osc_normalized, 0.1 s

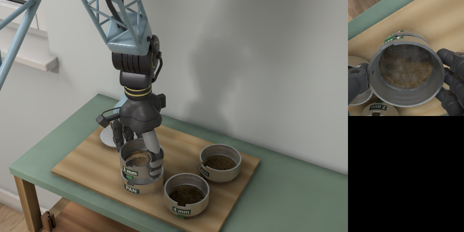R 665 143 99, 2 0 -100, 34 94 0, 99, tips 0 -62 176, 30 52 178, 0 60 178, -30 52 178. Camera 69 -453 826, 62 52 -59, 65 -76 2

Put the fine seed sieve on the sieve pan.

[0.004, 0.004, -0.022, -0.005, -0.018, 0.009, -0.10, 0.000, 0.000, 0.000, 0.000, 0.000, 0.000, 0.000, 0.000, 0.000, 0.000, 0.000, 0.000]
